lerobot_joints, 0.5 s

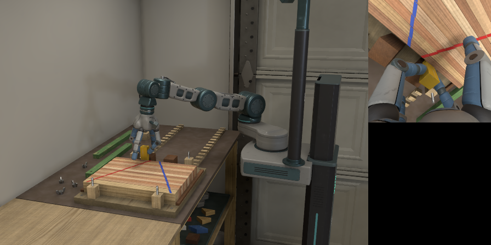R joints 37 -88 70 10 -21 94 68, 525 345 110, 8 6 -99, 99 7 9, 23, tips 0 -22 155, 98 0 156, 0 20 155, -100 0 155. Torso joints 583. Base. Camera -253 1742 679, 38 -88 -27, -92 -39 -1
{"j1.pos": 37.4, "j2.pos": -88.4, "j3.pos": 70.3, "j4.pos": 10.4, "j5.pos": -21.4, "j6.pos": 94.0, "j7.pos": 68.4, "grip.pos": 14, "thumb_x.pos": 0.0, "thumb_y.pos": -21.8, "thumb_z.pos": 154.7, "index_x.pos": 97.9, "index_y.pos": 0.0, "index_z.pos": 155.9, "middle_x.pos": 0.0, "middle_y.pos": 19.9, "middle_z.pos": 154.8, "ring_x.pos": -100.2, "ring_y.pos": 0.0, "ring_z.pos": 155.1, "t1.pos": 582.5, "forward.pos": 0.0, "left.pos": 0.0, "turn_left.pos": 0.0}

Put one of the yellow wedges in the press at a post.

{"j1.pos": 36.7, "j2.pos": -87.9, "j3.pos": 66.9, "j4.pos": 13.8, "j5.pos": -20.1, "j6.pos": 94.2, "j7.pos": 67.1, "grip.pos": 15, "thumb_x.pos": 0.0, "thumb_y.pos": -24.0, "thumb_z.pos": 154.8, "index_x.pos": 97.6, "index_y.pos": 0.0, "index_z.pos": 156.0, "middle_x.pos": 0.0, "middle_y.pos": 22.1, "middle_z.pos": 154.9, "ring_x.pos": -100.1, "ring_y.pos": 0.0, "ring_z.pos": 155.1, "t1.pos": 582.2, "forward.pos": 0.0, "left.pos": 0.0, "turn_left.pos": 0.0}
